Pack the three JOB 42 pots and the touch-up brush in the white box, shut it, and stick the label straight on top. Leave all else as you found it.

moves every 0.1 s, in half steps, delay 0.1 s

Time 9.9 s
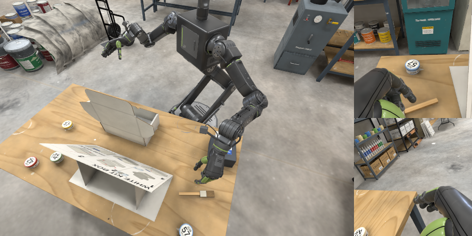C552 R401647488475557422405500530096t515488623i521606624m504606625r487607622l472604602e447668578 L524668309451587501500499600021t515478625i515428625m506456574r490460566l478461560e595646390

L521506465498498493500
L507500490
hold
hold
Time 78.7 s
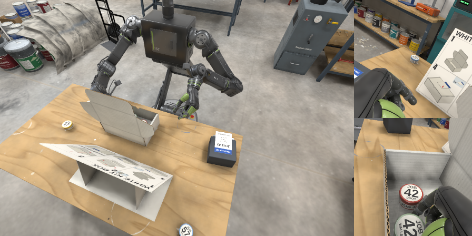C552 R441686396532591525563500422028t515516624i515574625m506545563r490543556l478542551e394660473 L504647373429557459449500586015t515474625i515432626m507456574r490460566l478461559e584663437

hold
Rt501522495i503479495
Rt500508499i501493499
Rt500499500i500501500
Rt500497500i499503500
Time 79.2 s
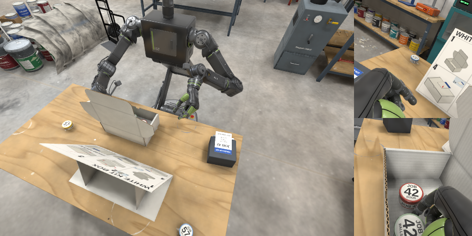C552 R441686396531591525562500422030t516515624i515575625m506545563r490543556l478542551e394660473 L504647373429557459449500586015t515474625i515432626m507456574r490460566l478461559e584663437

Rt500495500i500504500
Rt500494500i500508500m500499505r500498503l501498503
Rt500496500i500506500m500498507r500497504l500499503
Rt500499500i500503500m500499507r500498506l500499504
Rt500501500m500500506l500499502
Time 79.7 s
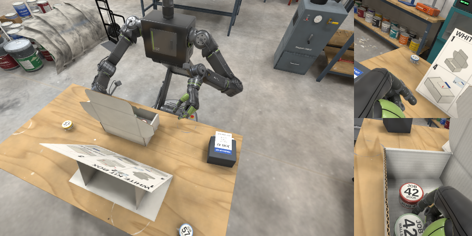C552 R441686396531591525563500422039t515509624i515583625m506543568r490541559l478541553e394660473 L504647373429557459449500586015t515474625i515432626m507456574r490460566l478461559e584663437

Rl500500502
Rr500500502l501498503
Rm500500501r500500502
R500494503r500500502l501499503
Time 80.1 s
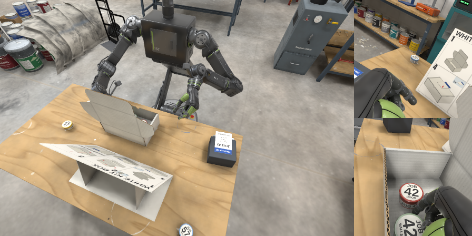C552 R441686396532591525562500422039t515510624i515583625m506543573r490540563l478540557e394660473 L504647373429557459449500586015t515474625i515432626m507456574r490460566l478461559e584663437

R500470503r500500502
R499444501
R497424503
R499418504
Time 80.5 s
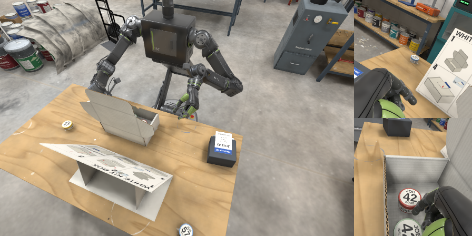C552 R441680396532591525562500422039t515510624i515583625m506543574r490540566l479539559e393658472 L504647373429557459449500586015t515474625i515432626m507456574r490460566l478461559e584663437

R500422503e491458480
R500434503
R499462501
hold
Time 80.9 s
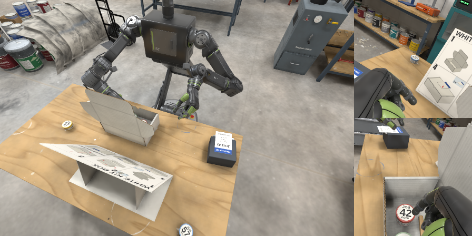C552 R441664396531592525562500422039t515510624i515583625m506543574r490540566l479539560e391650469 L504647373429557459449500586015t515474625i515432626m507456574r490460566l478461559e584663437

hold
R478494512500514500500t499496500i500504500
R457490525500528500500
R447490530500534500500t500497500
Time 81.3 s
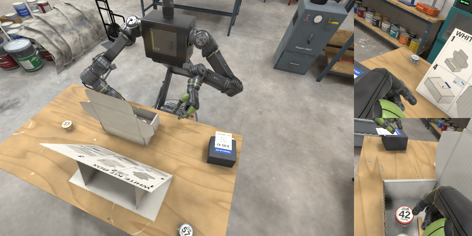C552 R439662397532591524559500419040t515509624i515584625m506543574r490540566l479539560e390649470 L504648373429557459449500586015t515474625i515432626m507456574r490460566l478461559e584663437

R449492529500534500500
R450492527500534500500
R451492526500534500500
R450492527500534500500
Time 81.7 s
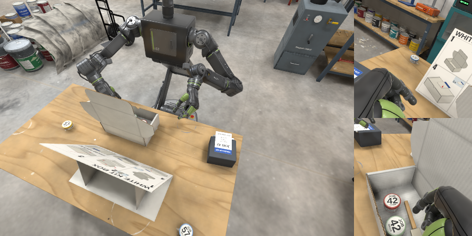C552 R427660403538592513533500406044t515506624i515587625m506543574r490540566l479539560e378653484 L503647373429557459449500586015t515474625i515432626m507456574r490460566l478461559e584663437

R447494527500534500500
R447498527500534500500
R449500526501534499500
R447502524501534499500 L500498503
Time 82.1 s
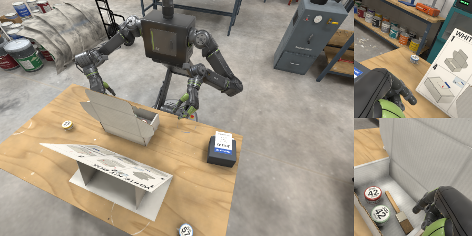C552 R417660408540591504510500401044t515506624i515587625m506543574r490540566l479539560e373653493 L503647373429557459449500586015t515474625i515432626m507456574r490460566l478461559e584663437

R446504526501534501500
R446506526500534500500
R446508526500534500500
R443510526500534500500
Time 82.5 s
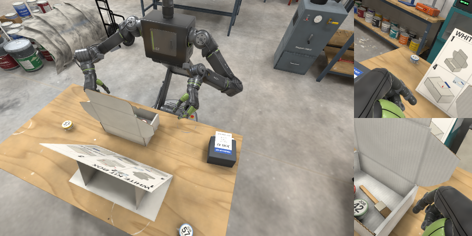C552 R405661413540591493483500401044t515506624i515587625m506543574r490540566l479539560e369653505 L503647373429557459449500586015t515474625i515432626m507456574r490460566l478461559e584663437

R443512526501534501500
R444512525501534501500
R444510525500534500500
R444510525500536500500
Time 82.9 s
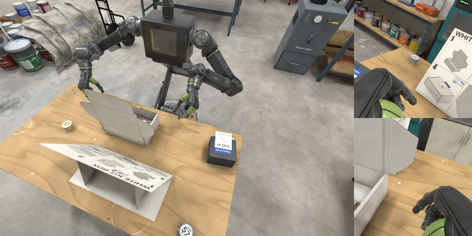C552 R392664418537591483458500409044t515506624i515587625m506543574r490540566l479539560e366652516 L503647374429557459449500586015t515474625i515432626m507456574r490460566l478461559e584663437

R444512525500536500500
R444512525500534500500
R444510525500534503500
R446510523501534501500
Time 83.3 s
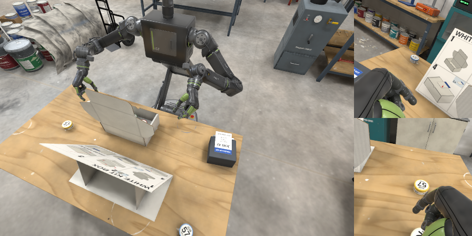C552 R379667423532591473435500424044t515506624i515587625m506543574r490540566l479539560e364651525 L503647373429557459449500586015t515474625i515432626m507456574r490460566l478461559e583663437

R450510521500532500500
R469506515500518500500
hold
hold
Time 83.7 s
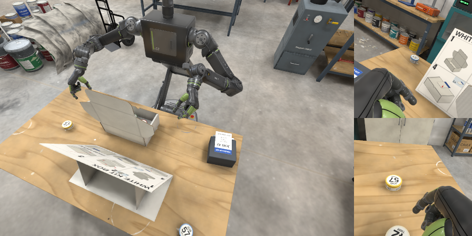C552 R368669427525591468421500439044t515506624i515587625m506543574r490540566l479539560e364649530 L503647374429557459449500586015t515474625i515432626m507456574r490460566l478461559e583663437

hold
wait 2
R503498500
R503498500500502500500
hold
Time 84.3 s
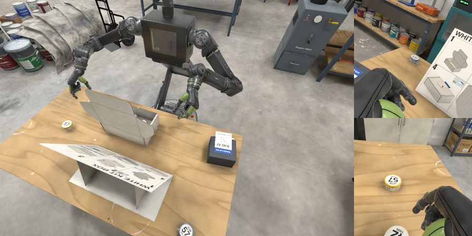C552 R368669427525591468421500439044t515506624i515587625m506543574r490540566l479539560e364649530 L503647374429557459449500586015t515474625i515432626m507456574r490460566l478461559e583663437

hold
R506520497
R508544491
R507554490
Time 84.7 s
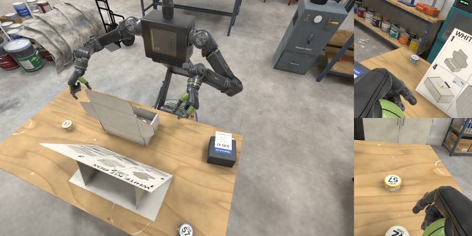C552 R369671426525591468420500440044t515506624i515587625m506543574r490540566l479539560e364650530 L503647374429557459449500586015t515474625i515432626m507456574r490460566l478461559e583663437

R507552490e508518500
R507552490
R507548490
R505528494
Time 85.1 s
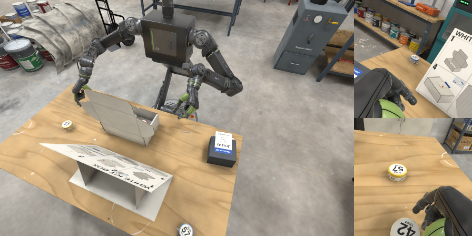C552 R370683424525591468420500440044t515506624i515587625m506543574r490540566l479539560e366655529 L503647374429557459449500586015t515474625i515432626m507456574r490460566l478461559e583663437

R503508500
hold
hold
hold
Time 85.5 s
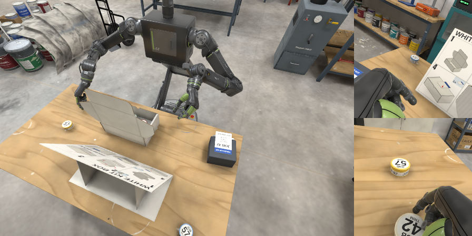C552 R371687423525591468420500440044t515506624i515587625m506543574r490540566l479539560e368657529 L503647374429557459449500586015t515474625i515432626m507456574r490460566l478461559e583663437

hold
Rt500512500i500487500
hold
Rt500511500i500488500
Rt500501500i500499500
Rt500508499i501490499m500500499r500500499l500500499
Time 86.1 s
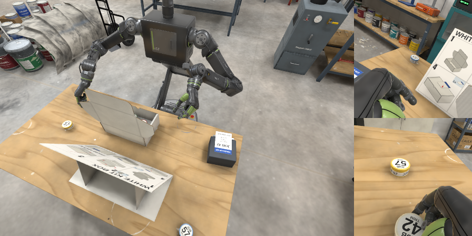C552 R371687423525591468420500440030t515515625i515577626m506543574r490540566l479539560e368657529 L503647374429557459449500586015t515474625i515432626m507456574r490460566l478461559e583663437

Rt501519496i502479495m500500497r500500497l500500498
Rt502527494i504472492l501500497
Rm500500497r500500497
Rt503530493i504471492m500500497r500500497l501501497
Rm500500497r500500497
Rm500500497r500500497l500500498
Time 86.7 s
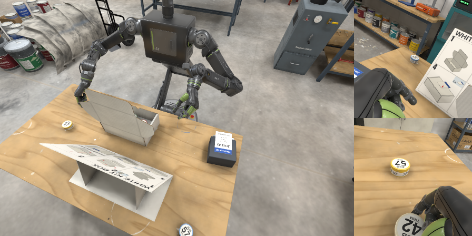C552 R371687423525591468420500440028t515516624i516574625m506543569r490540561l479539555e368657529 L503647374429557459449500586015t515474625i515432626m507456574r490460566l478461559e583663437

Rm500500497r500500497l500500498
hold
Rm500500497r500501498l500501498
hold
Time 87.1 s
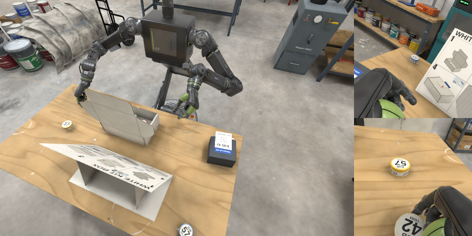C552 R371687423525591468420500440028t515516624i516574625m506543566r490540558l479540553e368657529 L503647374429557459449500586015t515474625i515432626m507456574r490460566l478461559e583663437

hold
R501478501m500501499r500501499l500501499
R503444500
R520424491
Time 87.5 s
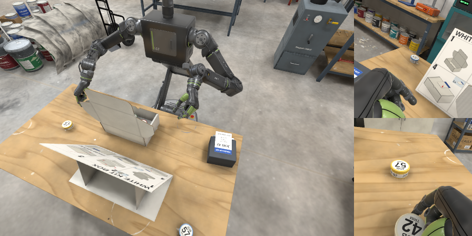C552 R371684423525591468420500440028t515516624i516574625m506544563r490541557l478541551e367657529 L503647373429557459449500586015t515474625i515432626m507456574r490460566l478461559e583663437

R549424477t504530492m500501499r499501499l500501500
R574434465
R583444458
R588452456
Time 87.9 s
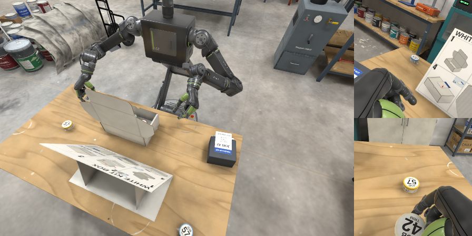C552 R382669416525591468420500440028t516517624i516575625m506545562r490542556l478542551e368656517 L503647374429557459449500586015t515474625i515432626m507456574r490460566l478461559e583663437

R589456455500502500500
R590460453
R590464453e543490404
R592470452500502500500e551486408
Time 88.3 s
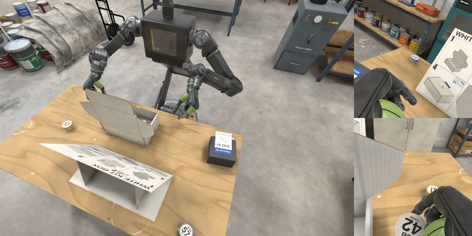C552 R405659404524591468420500441028t516517624i516575626m506545562r490542556l478542551e378657489 L503647373429557459449500586015t515474625i515432626m507456574r490460566l478461559e583663437

R592478449500504500500e559484410
R593486447500506500500
R593492447499506499500
R592498446499506499500e573486434
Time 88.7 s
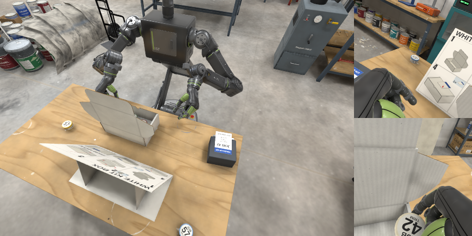C552 R423656394523592467418500443028t516517624i516575626m506545562r490542556l478542551e388654475 L504647373429557459449500586015t515474625i515432626m507456574r490460566l478461559e583663437

R592506446500506500500e560466439
R592508446500508500500e550446443
R589510446499508499500e556442446
R583508449499508499500e568456454
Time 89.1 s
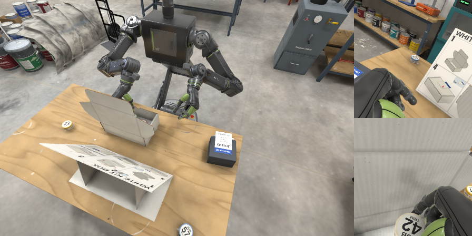C552 R443658381521592466415500448028t516517624i516575626m506545562r490542556l478542551e402647460 L504647373429557459449500586015t515474625i515432626m507456574r490460566l478461559e583663437

R576508454499506499500e577472462
R554504468499504499500e556478475
R522502488e524488489
hold
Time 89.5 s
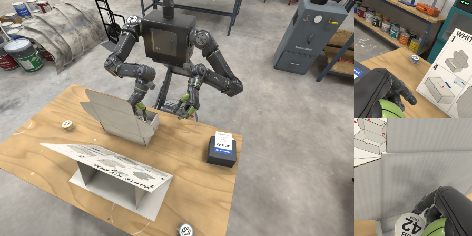C552 R457660371519592465412500452028t516517624i516575626m506545562r490542556l478542551e416639452 L504648373429557459449500586015t515474625i515432626m507456574r490460566l478461559e583663437

hold
hold
hold
hold
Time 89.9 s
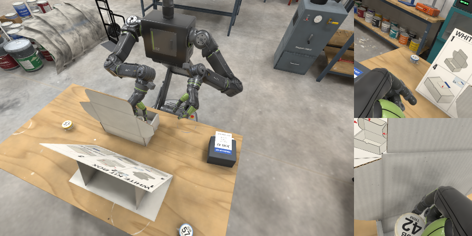C552 R457660371520591464412500452028t516517624i516575626m506545562r490542556l478542551e416639452 L503647373429557459449500586015t515474625i515432626m507456574r490460566l478461559e583663437

R497496503
hold
hold
hold
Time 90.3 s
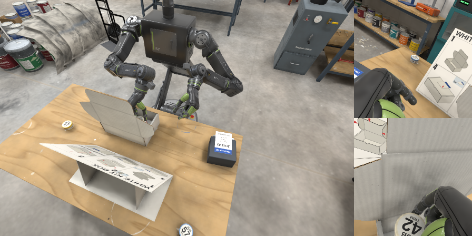C552 R457659371520591464412500452028t516517624i516575626m506545562r490542556l478542551e416639452 L504647373429557459449500586015t515474625i515432626m507456574r490460566l478461559e583663437

R500526503e494498500
R502554504e492506503
R500568503
R500570503500500500500
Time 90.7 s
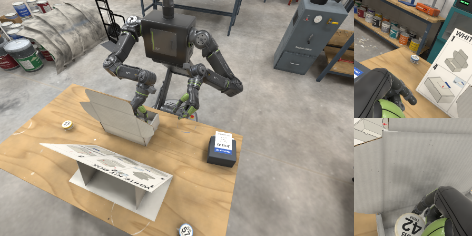C552 R457667371520591464412500452028t516517624i516575626m506545562r490542556l478542551e415640452 L504647373429557459449500586015t515474625i515432626m507456574r490460566l478461559e583663437

R500566503
R500556503
R500544503
R499534504
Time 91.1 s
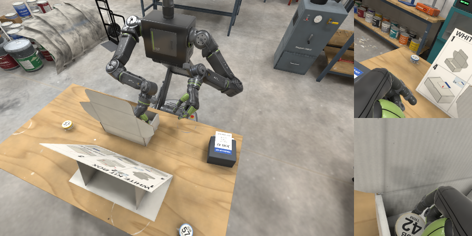C552 R457682371520591465412500452028t516517624i516575626m506545562r490542556l478542551e416647455 L504647373429557459449500586015t515474625i515432626m507456574r490460566l478461559e583663437

R499520504
hold
R499496501
hold
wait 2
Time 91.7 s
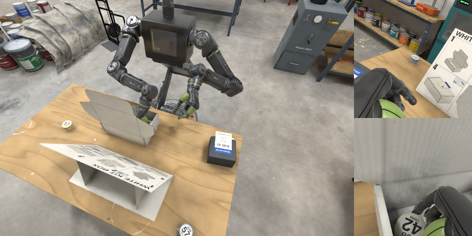C552 R457686371520591465412500452028t516517624i516575626m506545562r490542556l478542551e416650456 L504647373429557459449500586015t515474625i515432626m507456574r490460566l478461559e583663437

Rt501515498i501484497
Rt501500500i500499500
Rt500498500i500502500
Rt500497500i500504500
Rt499493500i500508500m500499503r500499502l500499501
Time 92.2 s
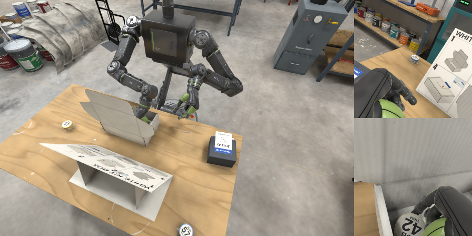C552 R457686371520591465412500452032t516514624i516577626m506545562r490542556l478542551e416650456 L504647373429557459449500586015t515474625i515432626m507456574r490460566l478461559e583663437

Rt499494500m500499506r501497503l501498505
Rt499497500i499503500m500500507r500499506l500499503
Rt499501500m500500506r500500504l501498503
Rm500500505r500499503l501498503
